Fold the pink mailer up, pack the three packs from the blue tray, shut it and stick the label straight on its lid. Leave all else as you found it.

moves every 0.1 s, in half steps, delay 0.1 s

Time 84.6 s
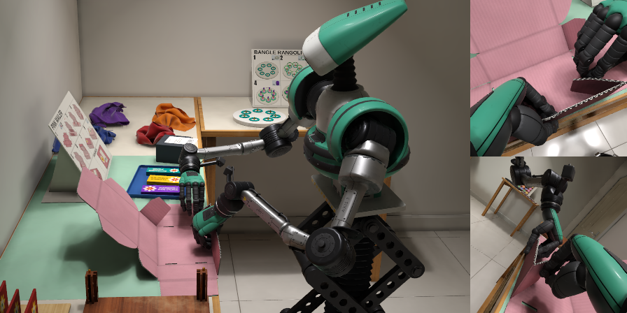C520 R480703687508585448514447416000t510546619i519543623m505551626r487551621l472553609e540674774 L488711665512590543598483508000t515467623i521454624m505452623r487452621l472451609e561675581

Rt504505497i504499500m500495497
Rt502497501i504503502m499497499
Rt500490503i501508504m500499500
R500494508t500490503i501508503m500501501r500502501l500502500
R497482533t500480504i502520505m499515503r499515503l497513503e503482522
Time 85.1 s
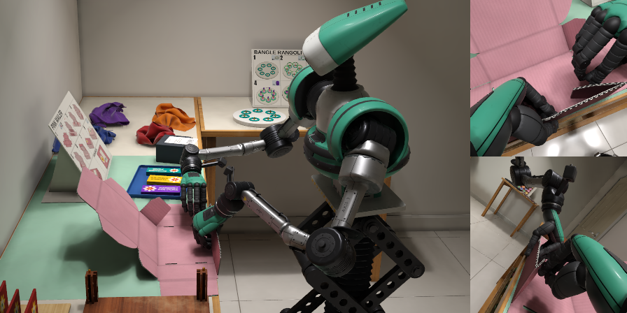C520 R481703687509585448514447416000t511544619i523545624m503551626r487551621l472553609e541674774 L488711665512590543598484508000t515468623i521454624m505452623r487452621l472451609e561675581

R496468554498504500500t501465504i503537505m500536503r499536503l497533501
R495464557493520504500t502462502i500547500m501538500r500538500l499536498 Li499504498m500504498r501503499
R498466544489536505500t502470500i499533498m501532497r501526498l501526496
R500470537485548507500i496519496r501513498l502514496
R504474534481554508500t501494499i497506498m500507498r501509498l502509496
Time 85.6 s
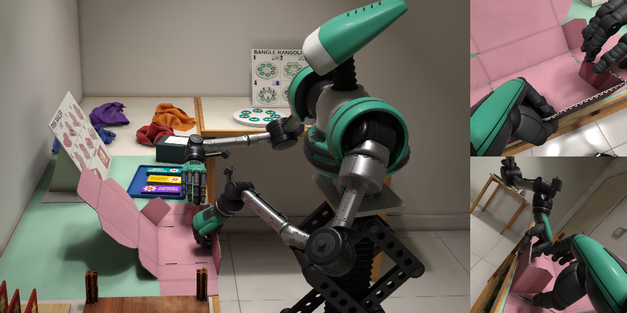C520 R479696697500583444504444417078t513500625i525594628m504592628r487590624l470590609e548670783 L488711665512590543598484508000t515468623i521455624m504452623r488452621l472451609e561674581

R511486540480558511500t501499500i498502499
R519496547479558509500 L502504500499500496500
R526508549481558508500 L500492500501500494500
R527518547482558510500t501501501i499499500 L496478501500500492500
R528530541482560510500 L492466500500500490500
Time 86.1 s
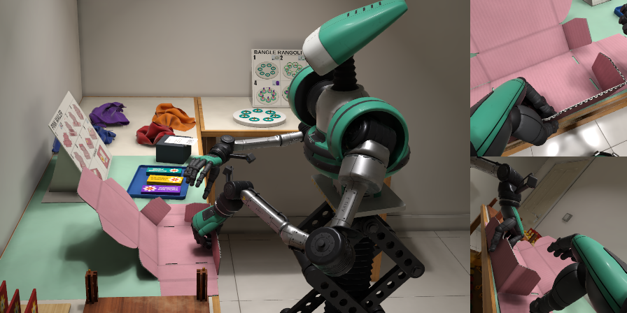C520 R481692709462570440469429437089t514495624i522599626m504599626r488599622l472599605e585672782 L488710665514589543598481508000t515468623i521455624m504453623r488452621l472451609e559674581

R524538533482560510500e624530377 L491464498500500490500t501485496
R520544526481558508500e604528353 L491466498502500489500
R512542518483550508500e571520365 L492470500500500490500
R491528504491532504500e523516429 L494480499
R470512493e482516494
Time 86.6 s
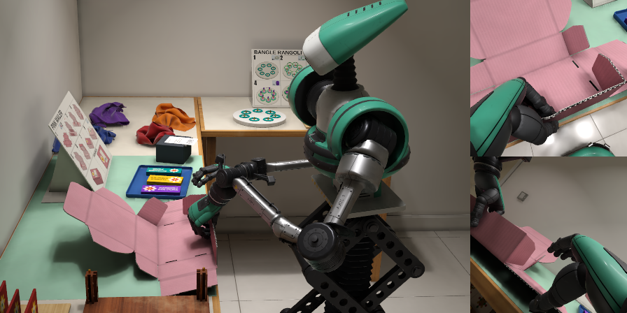C520 R485700716433558453453419466088t515495625i521598626m504599626r488599622l472599605e608677757 L486702665521588544596473508000t515468624i521455624m504453623r488453621l472451609e555672582

R458502487e461520519
R456500486
R458500485
R462498488 L502506500501500504500
R477496491 L508526500499500515500
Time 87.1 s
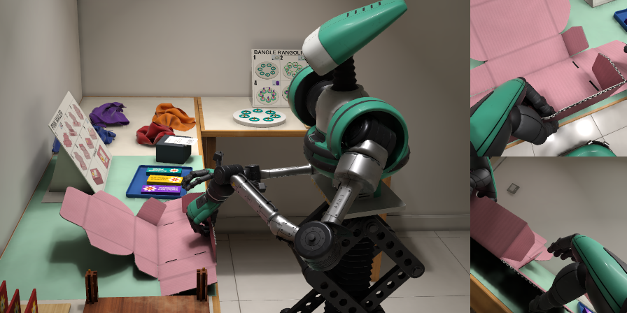C520 R475702713431558456451418469088t515496625i521598626m504599626r488599622l472599605e600682757 L486701665522588543596472508000t515468624i521455624m504453623r488453621l472451609e554672583

R489494496 L515544501499500523500
R498492498 L519554502498500527500
R498490500t500501500 L518548500498500527500
L513530501
Rt500502500 L506514501
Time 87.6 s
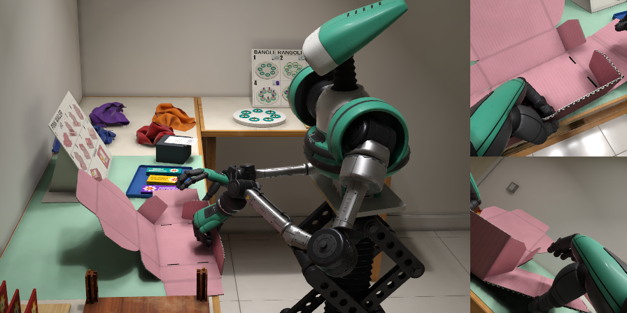C520 R472701712431558456451418469090t515493624i521598626m504599626r488599622l472599605e597683759 L488711665503591542599493508000t516467624i521454624m504453623r488454620l472451609e564675580

Rt500503500
hold
R500498500498500500500t499504500 Lt501484494i499505498m500503498
R498488517481488506500 L504512499t502475489i499510495m500506496r500502499
R493474543456472514500 Lt502471487i499513494
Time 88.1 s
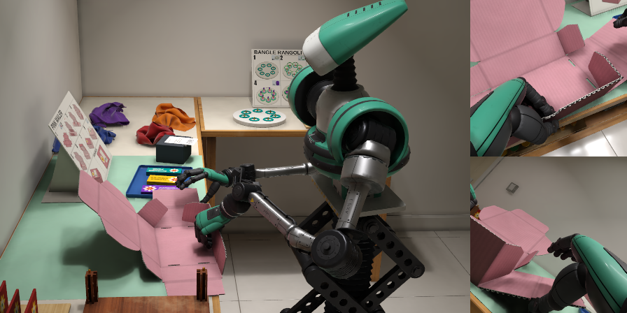C520 R472701712431557456451418470089t515494624i521598626m504599626r488599622l472599605e597683758 L488711665502591541599493508000t516467624i521454624m504453623r488454620l472451609e564675580

R488464562439460520500 Lt503470486i499514493m501509496
R485462569433458520500 Lm502508496
R462464548443466495500e415518513 Li499515493m502509496
R428468519463474455500t500502501 Lt502470487m499511494
R406472493478478429500
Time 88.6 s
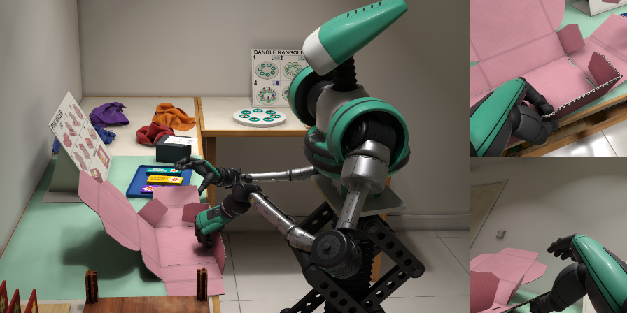C520 R468692723445523420462407499088t514495624i521598626m504599626r488599622l472599605e582689755 L488711665502591541599494508000t516466623i520454624m506453623r488454620l472451609e564675580

R405480487484480422500t501503501 Li498513493m502509495
R430488491491488443500 L504512501
R467494497498496472500
R494500499t502502501
R500498500500502498500
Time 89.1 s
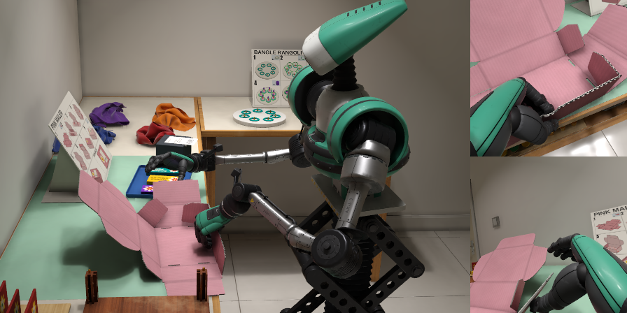C520 R451688720472535410423437499087t514496624i521598626m504599626r488599622l472599605e564681773 L488711665503591541599494508000t516466623i521453624m504454623r488454620l472451609e564675580

Li498514493m501510494
L502512500500500498500
Rt502501500
Li497513494
R490504494498498490500t503501500
R462512476495492460500t503500500e446458549
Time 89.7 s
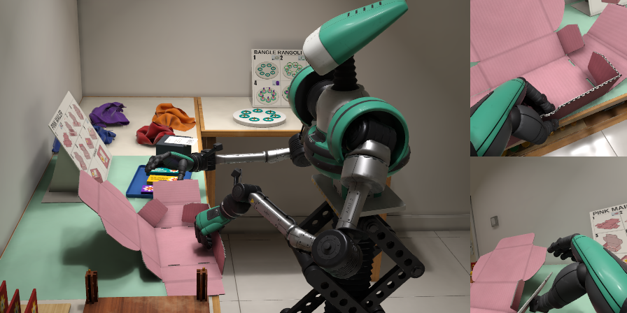C520 R451688720472535411422437500087t514496625i521598626m504599626r488599622l472599605e564681774 L488711665502591542599494508000t516466623i522453624m504454623r488454620l472451609e564675580

R435522459490488430500e398424573
R424528456489486414500
R431538458488488412500t501501500
R445548457491486418500
R463554453493482426500
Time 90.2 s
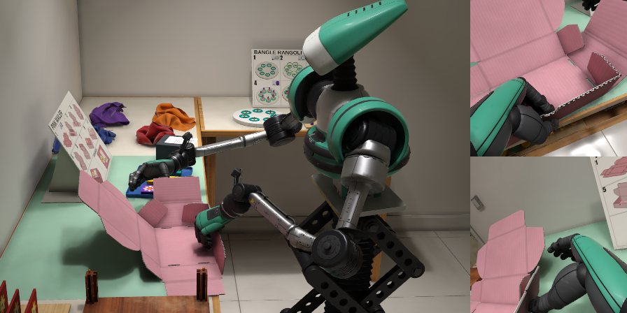C520 R438695709506536407401494492088t516495624i521598626m504599626r488599622l472599605e535664781 L488711665502591542599494508000t516466623i521453624m504454623r488454620l472451609e564675580

R480540449500476445500t500501501
R492520448504470462500
R499502449509464477500
R502494454511464487500 Lt501470486i498514493m501511493
R500494471509478496500t500502500
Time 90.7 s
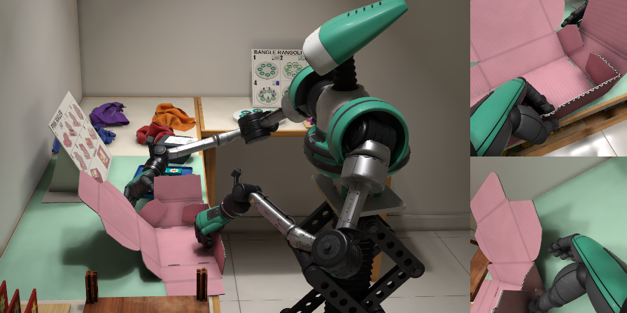C520 R436701699538529412409531471089t515495625i521598626m504599626r488599622l472599605e519661769 L488711665502591542599494508000t516466623i521453624m504453623r488454620l472451609e564675580

hold
hold
R500500500t501502500
R500500498500500500500
R502498489502494500500 L504512499
